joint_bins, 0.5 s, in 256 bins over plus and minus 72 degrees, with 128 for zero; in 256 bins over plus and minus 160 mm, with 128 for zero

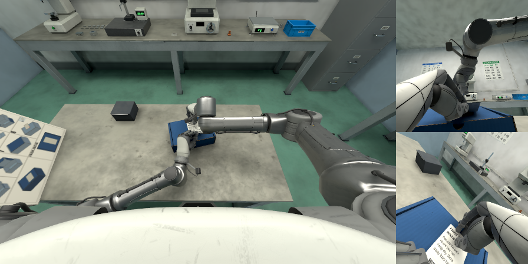R joints 55 31 -77 110 24 -70 69, 589 29 94, 1 -1 -100, 90 45 0, 11, tips 16 37 134, 26 63 136, 7 64 135, -11 43 72. L joints 6 28 -59 122 105 54 -65, 500 12 104, 79 -47 -39, -55 -30 -78, 0, tips 17 -42 133, 18 -53 135, 7 -48 68, -11 -47 60. Torso joints 790. Base. Head 0 56. Camera 126 0 676, 56 0 -83, 0 -100 0

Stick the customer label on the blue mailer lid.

127 127 127 126 127 130 128 27 128 128 128 128 128 128 128 128 128 128 128 128 128 128 128 128 128 128 128 0 128 128 128 128 128 128 128 128 128 128 128 128 128 128 128 128 128 128
